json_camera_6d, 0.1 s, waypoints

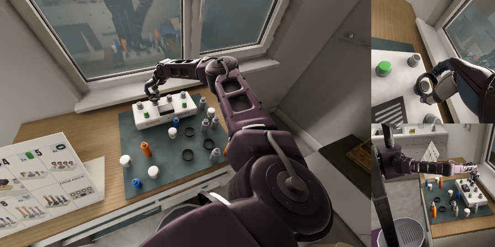R -173 -148 704, 0 61 79, -87 -39 30, 51, tips 12 4 105, 20 68 105, 5 68 105, -8 36 47, -18 35 43. Base. Head -37 51. Camera 594, 0 -61 -79
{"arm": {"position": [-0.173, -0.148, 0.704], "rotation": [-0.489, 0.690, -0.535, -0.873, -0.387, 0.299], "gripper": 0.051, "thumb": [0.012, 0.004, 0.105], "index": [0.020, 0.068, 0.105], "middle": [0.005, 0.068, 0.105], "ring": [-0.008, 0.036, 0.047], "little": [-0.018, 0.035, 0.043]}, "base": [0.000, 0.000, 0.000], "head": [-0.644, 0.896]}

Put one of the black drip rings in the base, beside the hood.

{"arm": {"position": [-0.173, -0.133, 0.724], "rotation": [-0.489, 0.691, -0.533, -0.872, -0.387, 0.298], "gripper": 0.036, "thumb": [0.013, 0.016, 0.105], "index": [0.019, 0.062, 0.105], "middle": [0.005, 0.062, 0.104], "ring": [-0.008, 0.035, 0.047], "little": [-0.018, 0.034, 0.044]}, "base": [0.000, 0.000, -0.001], "head": [-0.639, 0.896]}
